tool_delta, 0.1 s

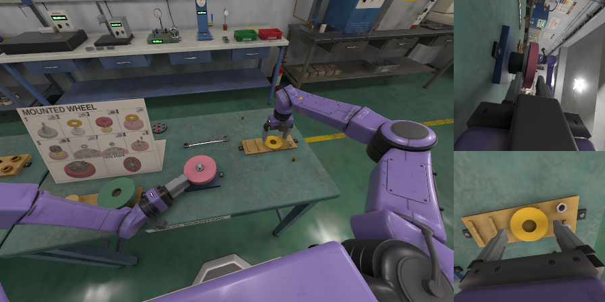R 228 534 528, 1 100 0, 98 -1 18, 94. L -159 519 282, 73 0 68, 0 -100 0, 32. Base. Head -14 50. Camera 585, 0 77 64, 100 0 0

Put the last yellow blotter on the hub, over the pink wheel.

R500499518500500500500 L501506462500496500500 B500500500
